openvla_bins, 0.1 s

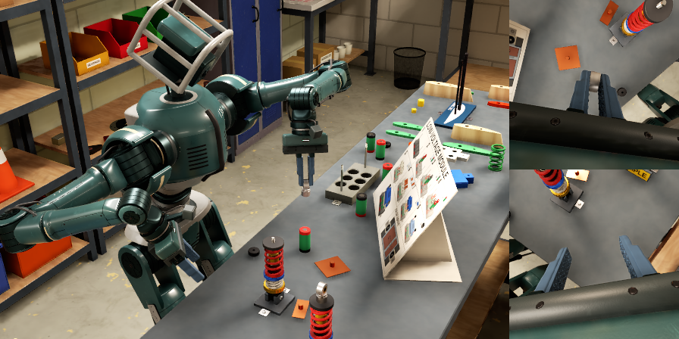R -133 216 1419, 56 67 49, 21 46 -86, 66. L 131 29 1617, 4 99 15, -100 4 -2, 13. Base. Camera 1067, -3 -88 -48

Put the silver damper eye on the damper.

128 128 128 128 128 128 153 117 137 115 129 138 134 23 128 128 128
